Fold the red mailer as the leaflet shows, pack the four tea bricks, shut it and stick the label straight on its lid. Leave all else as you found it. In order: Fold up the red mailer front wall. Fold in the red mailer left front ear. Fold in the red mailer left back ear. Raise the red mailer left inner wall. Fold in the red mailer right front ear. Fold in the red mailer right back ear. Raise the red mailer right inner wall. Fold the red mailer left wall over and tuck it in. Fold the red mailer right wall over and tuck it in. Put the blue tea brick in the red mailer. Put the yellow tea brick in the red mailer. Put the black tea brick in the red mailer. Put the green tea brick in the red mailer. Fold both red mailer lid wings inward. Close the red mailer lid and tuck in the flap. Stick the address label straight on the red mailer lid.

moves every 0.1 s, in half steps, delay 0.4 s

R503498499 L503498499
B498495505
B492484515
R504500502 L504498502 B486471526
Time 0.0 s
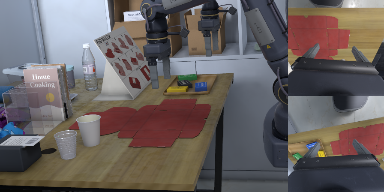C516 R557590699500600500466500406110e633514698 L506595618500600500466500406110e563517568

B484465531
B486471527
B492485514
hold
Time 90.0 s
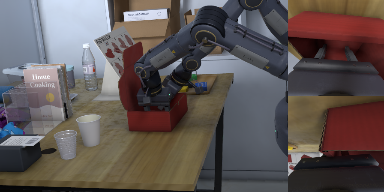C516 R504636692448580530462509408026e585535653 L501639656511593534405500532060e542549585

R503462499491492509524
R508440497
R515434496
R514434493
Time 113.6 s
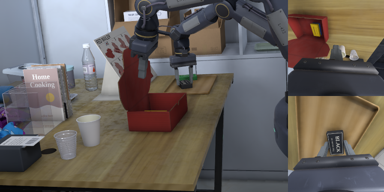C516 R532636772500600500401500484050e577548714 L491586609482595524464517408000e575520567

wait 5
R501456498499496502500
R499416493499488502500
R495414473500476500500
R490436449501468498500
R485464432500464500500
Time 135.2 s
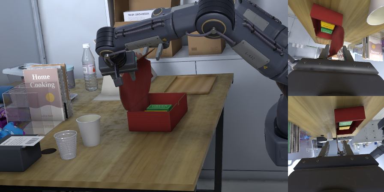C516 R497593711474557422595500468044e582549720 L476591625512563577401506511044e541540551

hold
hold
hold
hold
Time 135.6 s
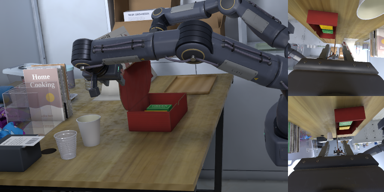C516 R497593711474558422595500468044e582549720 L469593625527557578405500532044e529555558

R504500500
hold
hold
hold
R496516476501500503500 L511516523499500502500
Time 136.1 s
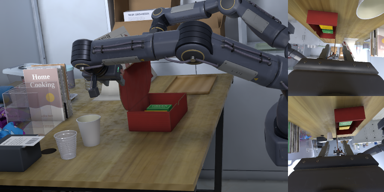C516 R498593711474557422595500469044e582549720 L469593625526557578405500532044e529555557

R490534451503500503492 L523534546500500504494
R486540440501500503500 L525540556
R486536449 L519536549
R492522470 L512522532
R499506488 L506506511500500500496
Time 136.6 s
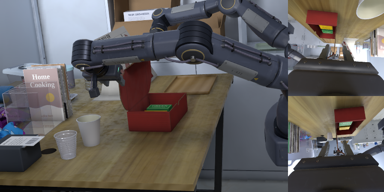C516 R497594709474557422595501468044e582548719 L469594626526557578405500532044e529555557

hold
R503498499500500500464 L503496497500500500494
L501498498
L501498498500500500494
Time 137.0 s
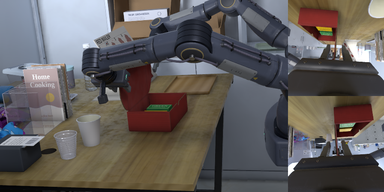C516 R494602699473557423595502469036e581547717 L473602636525557578405498532038e529554559

R502498501
L503498499500500500494
hold
L502498501502500501494
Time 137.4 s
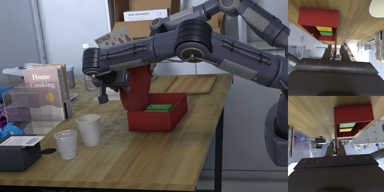C516 R494602699473557423595502468008e581547717 L473602636525557578405498532030e529554559

hold
L503500499500500500496
hold
L503498499500500500497
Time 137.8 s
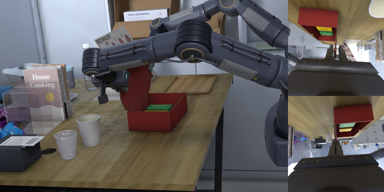C516 R494602699473557423595501469002e581547717 L473602636525557578405499532018e529554559

hold
R503498499500504500500 L502498501499498502500
R505498498500516500500 L504498500500484500500
R508498497500530500500 L510498498500470500500
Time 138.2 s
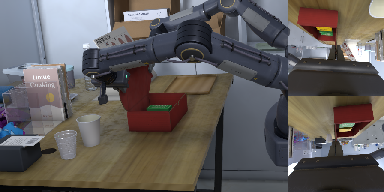C516 R494602699474557423595501469002e581547717 L473602636525557578405498532005e529554559

R511498494499538502500e545446488 L514498498500462500504
R511498494500540500500 L513498500500460500500
R510498493500538500500 L512498499500462500500
R508498493500538500500 L511498501500462500500
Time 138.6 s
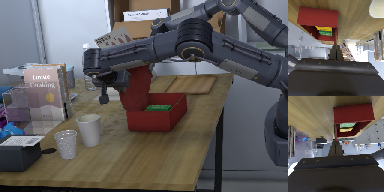C516 R494602699469557424593501464002e583544717 L473602636522557579404499527002e530553557

R508498493500538500500 L511498501500462500500
R508498493500538500500 L510498502500462500500
R506498492500536500500 L510498502500464500500
R506498492498536499500 L510498502498464499500
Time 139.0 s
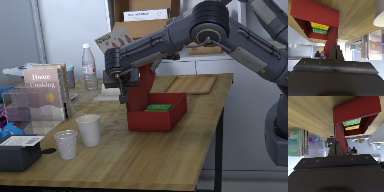C516 R496602698448557436579502439002e593533714 L475602636498556583400498499002e540542550

R505498489498536499500 L512498503498462499500
R505498489500536500500 L512498503500462500500
R505498489500536500500 L509498504500464500500
R502498490499536502500 L508498506500466500500
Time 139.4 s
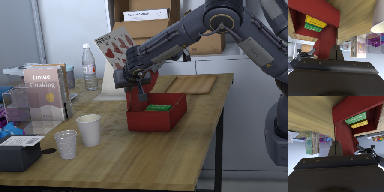C516 R497602697432556453558502419002e602526711 L477602636475556579404498471002e548534547

R502498492499528502500 L506498505500472500500
R505504494499520497500e510528549 L506498507501478498500
R504502495498518499500e505532551 L504498506500480500500
R503500495500522500500 L506498507500478500500
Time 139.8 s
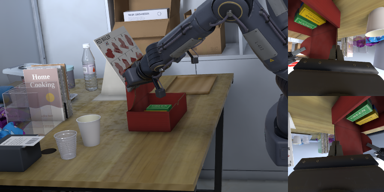C516 R498602695421556474532501405002e608523709 L479602637453556569417499444002e554528550

R502498492500530500500e486522520 L506498505502472501500
R502498490499534502500 L506498505502466501500
R502498490499536502500 L506496507500464500500
R501498489500536500500 L505496509500462500500e500492547
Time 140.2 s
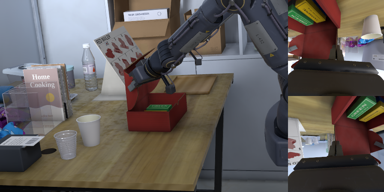C516 R499602694418556489514501401002e611528719 L480602638441556558429499429002e558524556

R498500490500536500500 L504498506502464501500e491500538
R500500491499534502500 L506500505502468501500
R506502492499526506500 L512500503504476506500
R514506493503516512500 L516504499506484511500
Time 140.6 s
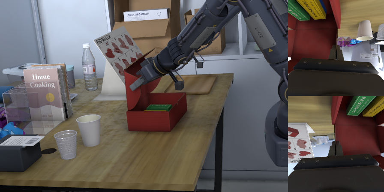C516 R499602692418556510488500401002e606531720 L481602640428556542449500414003e561520567

R520510494504506515500 L520508496506492516500
R523514493505502518500 L521512492507498519500
R523518493504500520500 L524516491507500519500
R523520493503500517500 L522518490508500517500
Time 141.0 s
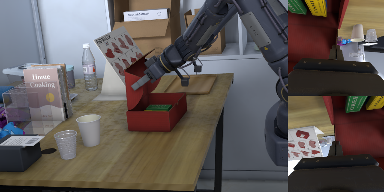C516 R499602690421554530464500407002e597532716 L482602641419554524472500404002e560520574

R523524493505500513500 L521522492507500514500
R523526493504498511500 L519526491505502513500
R520530494502498510500 L519528491503502512500
R519530493502498510500 L517530492504502511500
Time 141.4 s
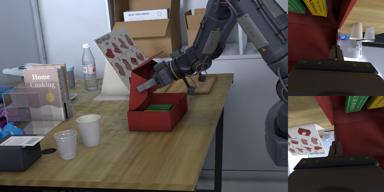C516 R503604688415539534462498407002e594535716 L486604640412540524474502403003e556522576

R518532495504498511500 L516532494504502511500
R515530496503498508500 L513530495505502509500
R508522497 L508522497501500503500
R503514499
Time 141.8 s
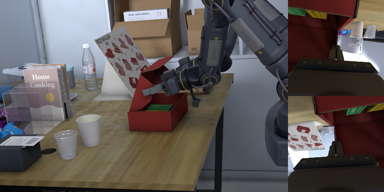C516 R507607687410525535463497407003e588540717 L490607638407525527473503404003e550527580

R500510500498500495500
hold
R500508500
R500508500496498494520
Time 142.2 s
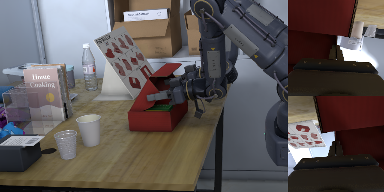C516 R510611686407515535464497407003e581546717 L493611637405515528472503404003e544532586

hold
hold
hold
hold
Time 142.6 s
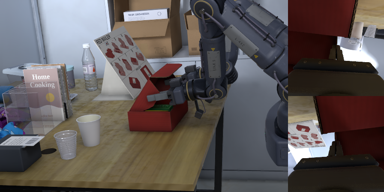C516 R510611686408515535464497407002e581547717 L493611637405516528472503404002e544532586

hold
R511498496e502502505
R535492487e503500499
R558488480e503490493
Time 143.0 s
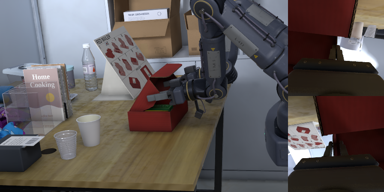C516 R509612686408517534465496407022e582546718 L493611637405516528472503404002e545532586

R567486474e501488487
R557486482499498497478e515482496
R535482501491490487500
R513476519483482479500
